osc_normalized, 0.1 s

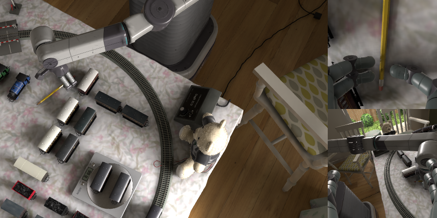R 530 -253 358, 12 94 -32, 95 -20 -23, 126, tips 0 -75 146, 12 74 147, -12 74 147. L 714 -76 5, 6 20 -98, -26 -94 -21, 20, tips 0 19 130, 12 -18 130, -12 -18 130. Camera 1125 483 1336, -35 -14 -92, -50 86 6

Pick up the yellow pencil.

[0.000, 0.000, 0.000, 0.000, 0.000, 0.000, -1.00, 0.000, 0.000, 0.000, 0.000, 0.000, 0.000, 0.000, 0.000, 0.000, 0.004, -0.002, -0.013, 0.000, 0.000, 0.000, 0.69, 0.000, 0.000, 0.000, 0.000, 0.000, 0.000, 0.000, 0.000, 0.000]
